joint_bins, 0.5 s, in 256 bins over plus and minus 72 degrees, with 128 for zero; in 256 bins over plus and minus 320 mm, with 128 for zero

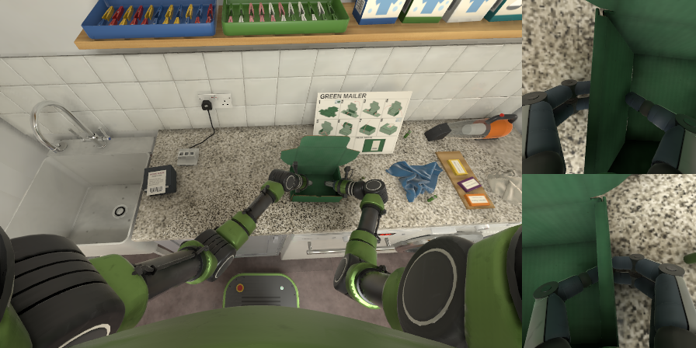R joints 29 4 77 53 -79 37, 566 -349 14, 62 -2 -79, -2 -100 1, 5, tips 0 -11 129, 12 11 130, -12 11 130. L joints -38 17 66 29 -44 105, 551 -151 22, 41 -2 -91, -1 -100 2, 37, tips 0 30 130, 12 -24 131, -12 -24 131. Torso joints 816. Base. Head 0 60. Camera 96 1 895, 50 0 -86, 0 -100 0

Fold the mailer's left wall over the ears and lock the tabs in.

128 128 128 128 128 128 0 128 128 128 128 128 128 128 128 128 129 127 126 130 130 125 9 128 121 125 128 133 126 128 133 126 128 128 128 128 128 128
